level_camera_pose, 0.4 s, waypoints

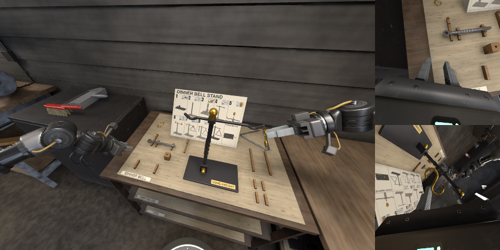R 284 310 308, -87 47 13, -38 -49 -79, 31. L -315 518 419, 25 80 55, 83 12 -55, 32. Base. Head 0 41. Camera 1397, 0 66 75, 100 0 0
R571577327413547513462451421031 L421629355525580555583512445032 B500500500 E500500

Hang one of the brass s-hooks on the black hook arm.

R569563321404518521476482405000
